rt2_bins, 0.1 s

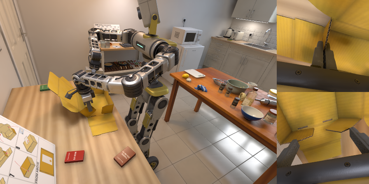R 403 -111 945, 18 -1 -98, 98 -7 18, 110. L 469 112 912, -14 5 -99, -2 -100 -4, 2. Base. Camera 578 805 1466, -44 -73 -53, -88 47 10

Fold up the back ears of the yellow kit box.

0 128 128 127 128 128 128 0 126 129 127 127 118 130 255 128 128 128
